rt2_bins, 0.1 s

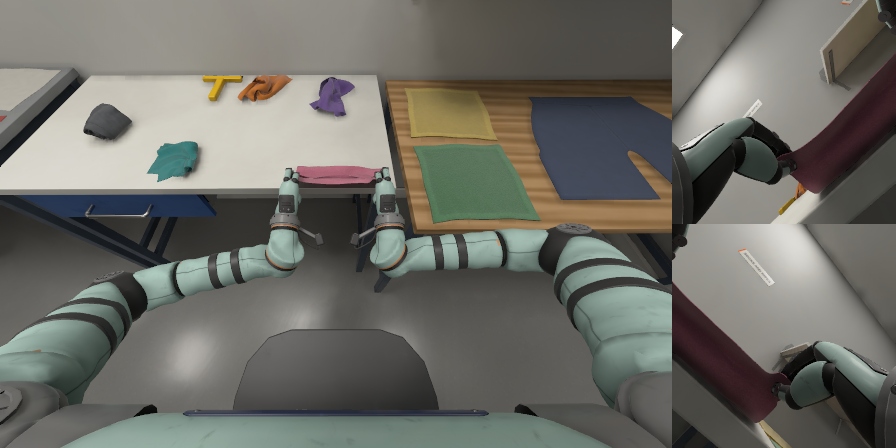R 536 -106 872, 91 0 -42, 42 0 91, 0, tips 13 36 102, 17 46 104, 3 46 103. L 536 101 871, 91 0 -42, -42 0 -91, 0, tips 13 -36 103, 17 -47 105, 4 -45 103. Base. Head 0 50. Camera 158 0 1305, 50 0 -87, 0 -100 0

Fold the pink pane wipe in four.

0 131 128 139 128 139 128 255 128 128 128 128 128 128 128 128 128 130 128 139 128 139 128 255 128 128 128 128 128 128 128 128 128 128 128 128 128 128
